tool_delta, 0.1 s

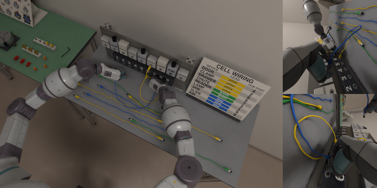R 125 1203 662, 38 62 69, -88 0 48, 0, tips 24 44 133, 27 72 135, 9 54 84. L -131 1054 658, 38 63 68, -87 -1 49, 1, tips 24 -43 133, 27 -73 136, 9 -56 78. Base. Camera 1279, 0 91 42, 100 0 0

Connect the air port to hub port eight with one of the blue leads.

R509499486499500499506t500495500i499505500m500501508 L500500499500500500499t501493496i501505498m500500500
